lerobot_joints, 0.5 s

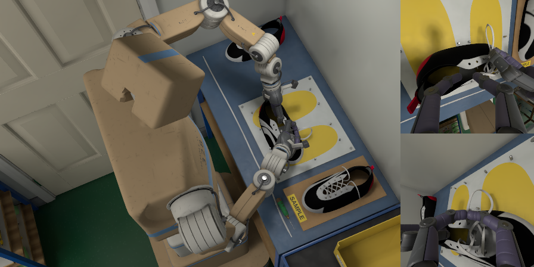R joints 7 -5 -31 77 -8 -26 145, 452 40 74, 65 56 -52, 2 -70 -72, 0, tips 0 -7 131, 0 6 130. L joints 77 20 -108 78 -48 3 -127, 411 105 89, 0 -35 -94, -9 -93 35, 20, tips 0 19 146, 0 -18 146. Torso joints 620. Base. Camera 51 -580 1660, 5 43 -90, 92 -37 -12
{"right_j1.pos": 6.6, "right_j2.pos": -5.1, "right_j3.pos": -31.3, "right_j4.pos": 76.8, "right_j5.pos": -7.8, "right_j6.pos": -26.2, "right_j7.pos": 145.0, "right_grip.pos": 0, "right_thumb_x.pos": 0.0, "right_thumb_y.pos": -6.8, "right_thumb_z.pos": 130.6, "right_index_x.pos": 0.0, "right_index_y.pos": 6.3, "right_index_z.pos": 130.2, "left_j1.pos": 77.1, "left_j2.pos": 20.0, "left_j3.pos": -107.5, "left_j4.pos": 78.4, "left_j5.pos": -48.4, "left_j6.pos": 2.8, "left_j7.pos": -127.2, "left_grip.pos": 16, "left_thumb_x.pos": 0.0, "left_thumb_y.pos": 18.8, "left_thumb_z.pos": 146.3, "left_index_x.pos": 0.0, "left_index_y.pos": -17.9, "left_index_z.pos": 146.4, "t1.pos": 620.2, "forward.pos": 0.0, "left.pos": 0.0, "turn_left.pos": 0.0}

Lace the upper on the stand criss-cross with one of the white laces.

{"right_j1.pos": 6.5, "right_j2.pos": -5.1, "right_j3.pos": -31.3, "right_j4.pos": 76.9, "right_j5.pos": -7.8, "right_j6.pos": -26.2, "right_j7.pos": 145.0, "right_grip.pos": 0, "right_thumb_x.pos": 0.0, "right_thumb_y.pos": -3.8, "right_thumb_z.pos": 128.6, "right_index_x.pos": 0.0, "right_index_y.pos": 3.1, "right_index_z.pos": 128.2, "left_j1.pos": 71.2, "left_j2.pos": 18.7, "left_j3.pos": -108.7, "left_j4.pos": 68.0, "left_j5.pos": -40.7, "left_j6.pos": 11.2, "left_j7.pos": -136.7, "left_grip.pos": 16, "left_thumb_x.pos": 0.0, "left_thumb_y.pos": 18.3, "left_thumb_z.pos": 145.6, "left_index_x.pos": 0.0, "left_index_y.pos": -18.1, "left_index_z.pos": 146.3, "t1.pos": 620.2, "forward.pos": 0.1, "left.pos": 0.0, "turn_left.pos": 0.0}
